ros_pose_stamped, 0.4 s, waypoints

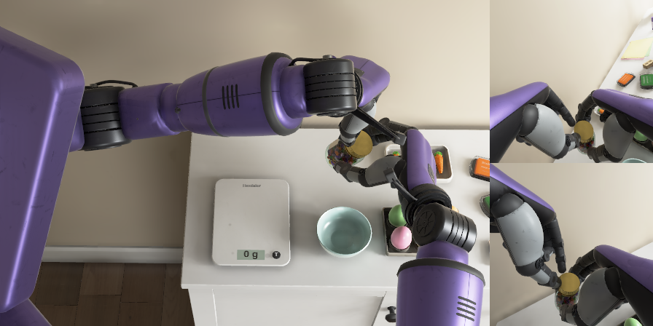R 866 -8 138, -14 80 -58, 98 18 0, 56, tips 21 43 217, 41 126 219, 11 124 219, -18 75 98, -39 73 89. L 865 0 211, 0 3 -100, -95 -32 -1, 5, tips 25 -63 216, 27 -112 218, 11 -76 121, -17 -72 108, -37 -70 97. Camera 105 -477 1405, 38 40 -83, 72 -70 -1
right_pose: {position: {x: 0.8661, y: -0.0078, z: 0.1379}, orientation: {x: -0.571, y: -0.682, z: -0.293, w: 0.352}}
right_gripper: {position: 0.0563}
right_thumb: {thumb_x: 0.0213, thumb_y: 0.0427, thumb_z: 0.2168}
right_index: {index_x: 0.0412, index_y: 0.1264, index_z: 0.2190}
right_middle: {middle_x: 0.0108, middle_y: 0.1241, middle_z: 0.2189}
right_ring: {ring_x: -0.0177, ring_y: 0.0747, ring_z: 0.0978}
right_little: {little_x: -0.0387, little_y: 0.0730, little_z: 0.0890}
left_pose: {position: {x: 0.8654, y: -0.0003, z: 0.2113}, orientation: {x: -0.813, y: 0.581, z: 0.010, w: 0.012}}
left_gripper: {position: 0.0045}
left_thumb: {thumb_x: 0.0245, thumb_y: -0.0633, thumb_z: 0.2155}
left_index: {index_x: 0.0268, index_y: -0.1117, index_z: 0.2184}
left_middle: {middle_x: 0.0111, middle_y: -0.0765, middle_z: 0.1209}
left_ring: {ring_x: -0.0173, ring_y: -0.0718, ring_z: 0.1078}
left_little: {little_x: -0.0373, little_y: -0.0698, little_z: 0.0974}

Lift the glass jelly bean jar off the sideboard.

right_pose: {position: {x: 0.8657, y: -0.0040, z: 0.1380}, orientation: {x: -0.577, y: -0.678, z: -0.294, w: 0.347}}
right_gripper: {position: 0.0424}
right_thumb: {thumb_x: 0.0273, thumb_y: 0.0675, thumb_z: 0.2110}
right_index: {index_x: 0.0403, index_y: 0.1116, index_z: 0.2160}
right_middle: {middle_x: 0.0108, middle_y: 0.1133, middle_z: 0.2154}
right_ring: {ring_x: -0.0174, ring_y: 0.0747, ring_z: 0.0976}
right_little: {little_x: -0.0380, little_y: 0.0729, little_z: 0.0892}
left_pose: {position: {x: 0.8608, y: 0.0149, z: 0.2505}, orientation: {x: -0.738, y: 0.675, z: 0.007, w: 0.003}}
left_gripper: {position: 0.0438}
left_thumb: {thumb_x: 0.0258, thumb_y: -0.0327, thumb_z: 0.2176}
left_index: {index_x: 0.0258, index_y: -0.1297, index_z: 0.2194}
left_middle: {middle_x: 0.0108, middle_y: -0.0766, middle_z: 0.1278}
left_ring: {ring_x: -0.0172, ring_y: -0.0712, ring_z: 0.1144}
left_little: {little_x: -0.0372, little_y: -0.0682, little_z: 0.1038}
